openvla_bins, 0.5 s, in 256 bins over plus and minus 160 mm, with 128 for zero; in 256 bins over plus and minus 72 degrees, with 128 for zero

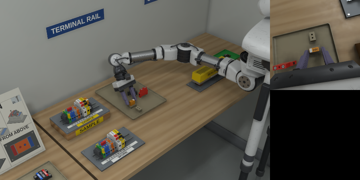R -22 54 1805, 35 92 19, -74 39 -55, 42. Base. Camera 1975, 0 -82 -57

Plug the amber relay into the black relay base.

128 129 128 128 128 128 4 128 128 128
